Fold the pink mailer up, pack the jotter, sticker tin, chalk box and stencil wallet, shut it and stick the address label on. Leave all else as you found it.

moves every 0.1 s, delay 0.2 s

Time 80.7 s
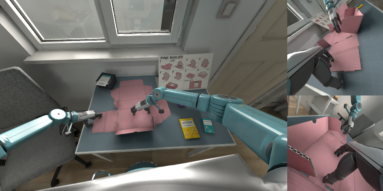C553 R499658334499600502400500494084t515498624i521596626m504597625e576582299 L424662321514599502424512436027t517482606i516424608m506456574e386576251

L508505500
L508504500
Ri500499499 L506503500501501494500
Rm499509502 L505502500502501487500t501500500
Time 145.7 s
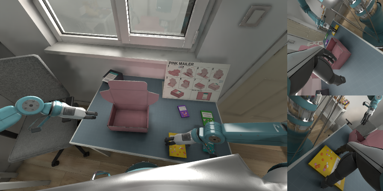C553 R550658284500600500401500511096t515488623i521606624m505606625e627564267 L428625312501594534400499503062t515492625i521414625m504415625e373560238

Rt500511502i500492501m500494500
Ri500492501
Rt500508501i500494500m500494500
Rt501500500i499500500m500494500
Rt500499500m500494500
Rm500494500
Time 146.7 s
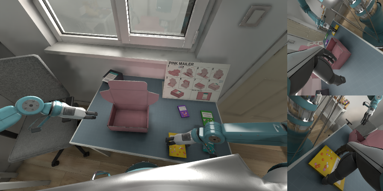C553 R550658284500600500401500510087t515495624i521598625m505597625e627564268 L428625312501594534400499503062t515492625i521414625m504415625e373560238

hold
hold
R499485501t501517501
R497469502
R486464508
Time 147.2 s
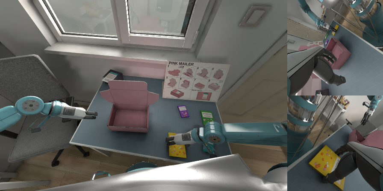C553 R550657284500600499401500510085t515497625i521597626m505597625e627563267 L428625312501594534400499503062t515492625i521414625m504415625e373560238

R473467515500499500500
R462470521e486509523
R457474524500498500500e479513530
R454478525
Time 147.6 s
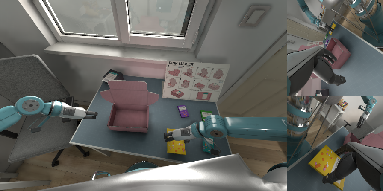C553 R542643289500600500400500510085t515497625i521597626m505597625e626562272 L428625312500594534400499503062t515492625i521414625m504415625e373560238

R453481525500499500500
R452486526
R452492527501499501500
R451496527
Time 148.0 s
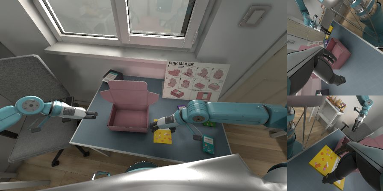C553 R523634299501600499400501508085t515497625i521597626m505597625e612569286 L428625312500594534400499503062t515492625i521414625m504415625e373560238

R451499527
R450500528500500500500
R451501527
R452503527e450502519
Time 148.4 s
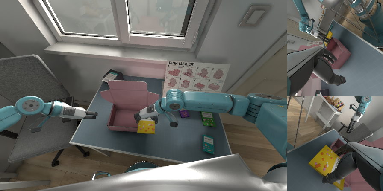C553 R502633311500600500400500507085t515497625i521597626m505598625e592575297 L428625312500594534400499503062t515492625i521414625m504415625e373560238

R456509524
R471523516
R488536508
R499543503
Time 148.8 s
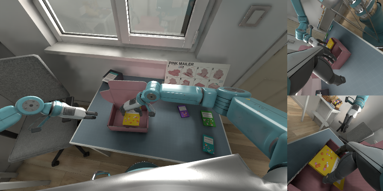C553 R482636321500600499400500507085t515497625i521597626m505598625e573577302 L428625312500594534400499503062t515492625i521414625m504415625e373560238

R501543501
R501534501
R500522500
R500511500
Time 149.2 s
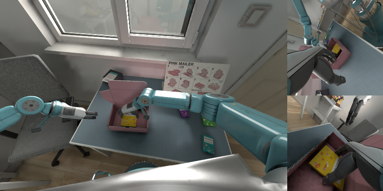C553 R481653323500600499400500507085t515497625i521597626m505598625e568583298 L428625312500594534400499503062t515492625i521414625m504415625e373560238

hold
R501500500
hold
hold
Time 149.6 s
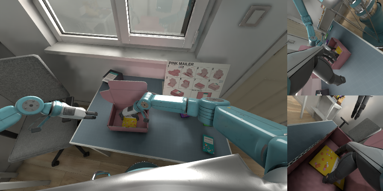C553 R481657323500600500400500507085t515497625i521597626m505598625e567584297 L428625312500594534400499503062t515492625i521414625m504415625e373560238

Rt500513501i500492501m500495500
Rt500504500i500497500m500498500
Rt500499500i500501500m500501500
Rt500499500i500502500m500502500
Rt500499500i500502500m500503500
Rt500498500i500502500m500503500
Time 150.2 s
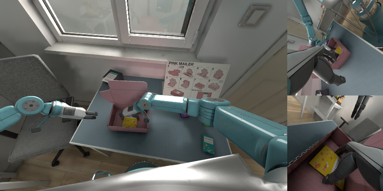C553 R481657323500600500400500507089t515495624i521599626m505599625e567585297 L428625312501594534400499503062t515492625i521414625m504415625e373560238

Rt500494499i500505499m500506500
Rt500493499i500505499m500506500
Ri500504499
hold
hold
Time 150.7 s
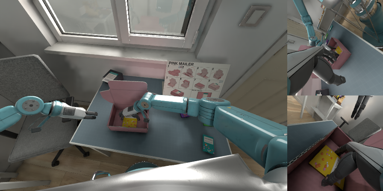C553 R481657323500600500400500507096t515489623i521605625m505605625e567584297 L428625312501594534400499503062t515492625i521414625m504415625e373560238

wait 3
R500482500
R501463500
R506453499e519480513
R514455496t500503501i500498501m500497500
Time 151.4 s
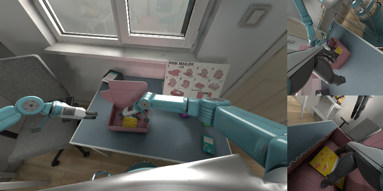C553 R481652323500600500400500507096t515488623i521606624m505606625e570582299 L428625312501594534400499503062t515492625i521414625m504415625e373560238

R527463491t500508501i500492501m500492500
R538473487500501500500m500499500
R547486484500502500500t500506502i500496501m500497500
R551495482499502500500t500502500i500499500m500498500
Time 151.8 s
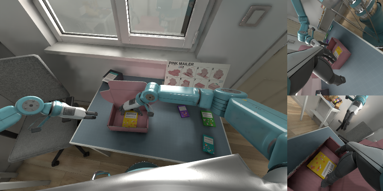C553 R490635320500600500400500507093t515493624i521600626m505601625e584575301 L428625312501594534400500503062t515492625i521414625m504415625e374560238

R552500481499503500500t500504500i500496500m500495500
R553500481499503500500t500503500i500497500m500495500
R553502481499503499500t500502500i500498500m500495500
R552504482500503499500t500504500i500498500m500498500
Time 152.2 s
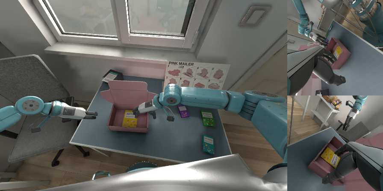C553 R511632313500600500401499511084t515498625i521595626m505599625e606571291 L428625312501594534400500503062t515492625i521414625m504415625e373560238

R552507483500503500500t500501500i500499500m500498500
R552510483499504500500t500503500i500498500
R552511483499505500500t500498500i500501500
R551512483500505500500
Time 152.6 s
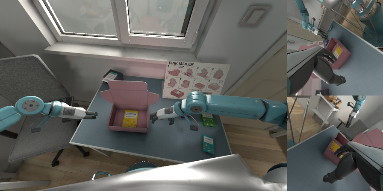C553 R533634305500600500401500516079t515501625i521594626m505595625e623562277 L428625312501594534400500503062t515492625i521414625m504415625e373560238

R551512483500504499500
R552512483500504499500
R552512483500504500500
R551512484499504500500
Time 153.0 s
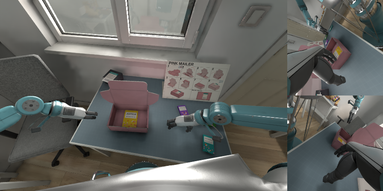C553 R555639298500600500403500523081t515499625i521595626m505595625e633551264 L428625312501594534400499503062t515492625i521414625m504415625e373560238

R547511486499504500500
R542510486500504500500
R540509487500503499500
R541509487500503499500
